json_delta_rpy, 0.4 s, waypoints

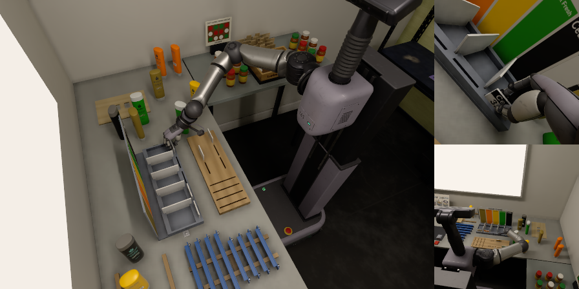R 579 -234 24, 12 1 -99, 99 7 12, 0, tips 12 33 104, 23 44 105, 5 43 104, -8 36 47. Base. Camera 677 472 955, -24 -55 -80, -92 39 1

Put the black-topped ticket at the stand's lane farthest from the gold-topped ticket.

{"arm": {"position": {"x": 0.5, "y": 0.3, "z": -1.1}, "rotation": {"roll": 0.0, "pitch": 0.0, "yaw": 0.2}, "grip": 0.08, "thumb": {"thumb_x": 0.0, "thumb_y": -4.2, "thumb_z": 0.1}, "index": {"index_x": -3.2, "index_y": 5.7, "index_z": 0.1}, "middle": {"middle_x": 0.2, "middle_y": 5.6, "middle_z": 0.3}, "ring": {"ring_x": 0.0, "ring_y": 0.0, "ring_z": -0.1}}, "base": {"forward": 0.1, "left": 0.1, "turn_left": 0.0}}
